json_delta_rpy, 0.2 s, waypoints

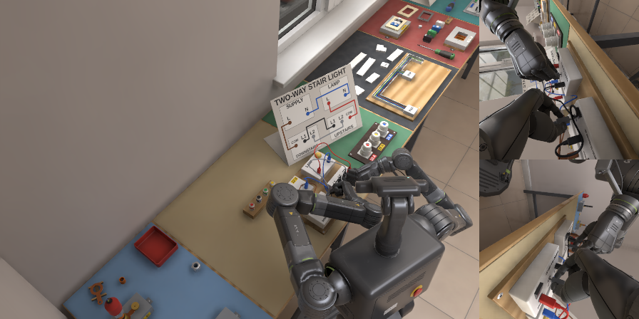R 420 -237 64, 78 29 -55, -38 92 -5, 0, tips 16 36 124, 17 57 125, 7 45 62, -11 43 56, -22 42 51. L 377 -116 80, 69 47 -55, -60 79 -7, 0, tips 15 -37 124, 16 -58 125, 7 -45 63, -10 -43 56, -22 -42 51. Base. Camera -217 588 1379, 55 -30 -78, -51 -86 -3

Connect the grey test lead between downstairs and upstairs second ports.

{"right": {"position": {"x": 0.5, "y": 0.0, "z": -2.7}, "rotation": {"roll": -0.1, "pitch": 0.3, "yaw": 0.0}, "thumb": {"thumb_x": 5.2, "thumb_y": 17.0, "thumb_z": -6.0}, "index": {"index_x": 2.3, "index_y": -16.6, "index_z": -7.0}, "middle": {"middle_x": 0.0, "middle_y": 0.0, "middle_z": -0.1}, "ring": {"ring_x": -0.2, "ring_y": 0.1, "ring_z": -0.3}, "little": {"little_x": 0.0, "little_y": -0.1, "little_z": 0.4}}, "left": {"position": {"x": 0.4, "y": 0.0, "z": -3.8}, "thumb": {"thumb_x": 1.5, "thumb_y": -17.7, "thumb_z": -6.3}, "index": {"index_x": 3.0, "index_y": 17.1, "index_z": -6.2}, "ring": {"ring_x": -0.1, "ring_y": -0.3, "ring_z": -0.2}, "little": {"little_x": 0.6, "little_y": 0.8, "little_z": 0.5}}}
